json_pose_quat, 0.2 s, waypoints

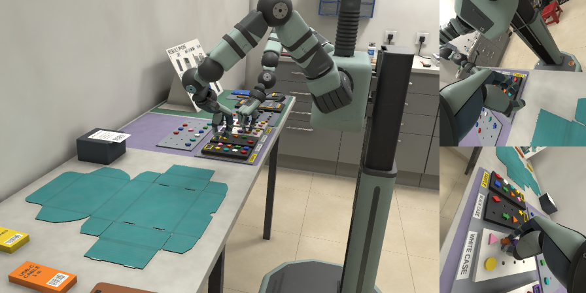R 360 -34 32, 0 1 -100, 55 83 1, 5, tips 13 26 104, 13 51 105, 5 37 57, -9 35 50. L 373 286 116, -1 0 -100, 51 86 0, 21, tips 12 -23 105, 20 -56 105, 5 -56 106, -8 -34 55. Base. Camera 48 1477 557, 25 -90 -36, -96 -28 4
{"right": {"position": [0.360, -0.034, 0.032], "rotation": [0.002, -0.290, -0.957, -0.004], "gripper": 0.005, "thumb": [0.013, 0.026, 0.104], "index": [0.013, 0.051, 0.105], "middle": [0.005, 0.037, 0.057], "ring": [-0.009, 0.035, 0.050]}, "left": {"position": [0.373, 0.286, 0.116], "rotation": [0.004, -0.265, -0.964, 0.000], "gripper": 0.021, "thumb": [0.012, -0.023, 0.105], "index": [0.020, -0.056, 0.105], "middle": [0.005, -0.056, 0.106], "ring": [-0.008, -0.034, 0.055]}, "base": [0.000, 0.000, 0.000]}

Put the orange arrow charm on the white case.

{"right": {"gripper": 0.004, "thumb": [0.014, 0.026, 0.104], "index": [0.013, 0.050, 0.105], "middle": [0.005, 0.037, 0.056]}, "left": {"position": [0.372, 0.286, 0.116]}}
